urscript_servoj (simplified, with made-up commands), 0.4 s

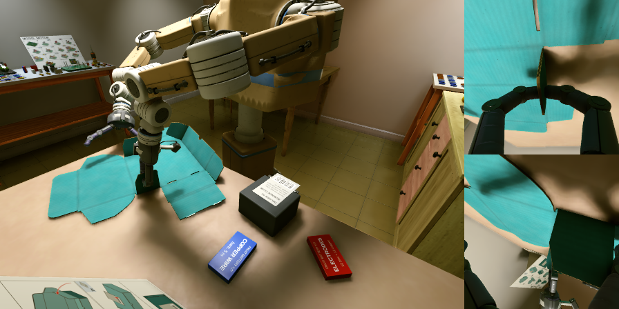R joints 72 32 -105 77 -18 12 -51, 499 -95 48, 27 71 -65, -94 4 -34, 126, tips 0 -101 126, 0 103 128. L joints 82 17 -102 85 -62 -17 64, 459 118 43, 25 -13 -96, 4 99 -13, 0, tips 0 10 130, 0 -4 130. Torso joints 547. Base. Camera 485 678 465, -43 -72 -54, -87 50 2
right: servoj([1.2559, 0.5654, -1.8283, 1.3355, -0.3110, 0.2102, -0.8933])
right: rq_move(0)
right: set_thumb([0.000, -0.101, 0.126])
right: set_index([0.000, 0.103, 0.128])
left: servoj([1.4396, 0.2887, -1.7843, 1.4845, -1.0765, -0.3016, 1.1194])
left: rq_move(255)
left: set_thumb([0.000, 0.010, 0.130])
left: set_index([0.000, -0.004, 0.130])
set_torso([0.547])
set_base([0.000, 0.000, 0.0000])

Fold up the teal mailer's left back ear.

right: servoj([1.2896, 0.4951, -1.8260, 1.1654, -0.3511, 0.3270, -0.9042])
right: set_index([0.000, 0.102, 0.128])
left: servoj([1.4463, 0.2270, -1.7897, 1.2574, -1.0368, -0.2057, 0.9714])
left: set_thumb([0.000, -0.009, 0.113])
left: set_index([0.000, 0.021, 0.111])
